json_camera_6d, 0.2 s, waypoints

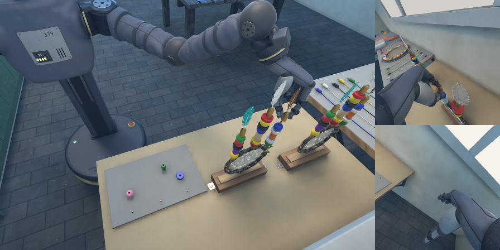R -519 72 354, -2 63 77, 41 71 -57, 96, tips 15 -12 123, 21 106 124, 4 106 125, -13 107 122, -28 104 102. L 241 -28 471, -3 89 46, -100 -5 3, 2, tips 16 -34 124, 16 -56 125, 7 -45 63, -10 -42 56, -22 -42 51. Base. Camera 1362, 2 -63 -77
{"right": {"position": [-0.519, 0.072, 0.354], "rotation": [0.911, -0.309, 0.273, 0.412, 0.708, -0.573], "gripper": 0.096, "thumb": [0.015, -0.012, 0.123], "index": [0.021, 0.106, 0.124], "middle": [0.004, 0.106, 0.125], "ring": [-0.013, 0.107, 0.122], "little": [-0.028, 0.104, 0.102]}, "left": {"position": [0.241, -0.028, 0.471], "rotation": [-0.054, 0.460, -0.887, -0.998, -0.051, 0.035], "gripper": 0.002, "thumb": [0.016, -0.034, 0.124], "index": [0.016, -0.056, 0.125], "middle": [0.007, -0.045, 0.063], "ring": [-0.010, -0.042, 0.056], "little": [-0.022, -0.042, 0.051]}, "base": [0.000, 0.000, 0.000]}

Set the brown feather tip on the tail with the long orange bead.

{"right": {"position": [-0.519, 0.071, 0.354], "rotation": [0.911, -0.310, 0.273, 0.413, 0.708, -0.574], "gripper": 0.096, "thumb": [0.015, -0.012, 0.123], "index": [0.021, 0.106, 0.124], "middle": [0.004, 0.106, 0.125], "ring": [-0.013, 0.107, 0.122], "little": [-0.028, 0.104, 0.102]}, "left": {"position": [0.236, -0.038, 0.477], "rotation": [-0.054, 0.498, -0.866, -0.998, -0.056, 0.030], "gripper": 0.000, "thumb": [0.017, -0.047, 0.119], "index": [0.019, -0.043, 0.121], "middle": [0.007, -0.045, 0.063], "ring": [-0.011, -0.042, 0.057], "little": [-0.022, -0.042, 0.050]}, "base": [0.000, 0.000, 0.000]}
